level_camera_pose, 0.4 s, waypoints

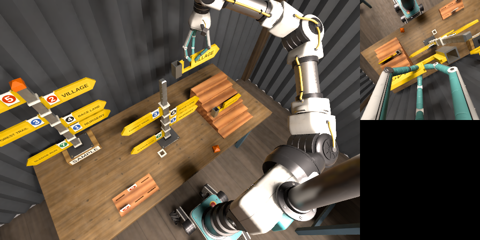R 78 547 677, -5 100 -3, -93 -3 38, 14, tips 0 -10 199, 15 10 199, -10 5 199. Base. Camera 1104, 3 84 53, 100 -3 0
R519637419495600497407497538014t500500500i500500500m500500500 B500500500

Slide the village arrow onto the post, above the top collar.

R506622406495600497408497539000t499518493i480487492m523483488 B500501500
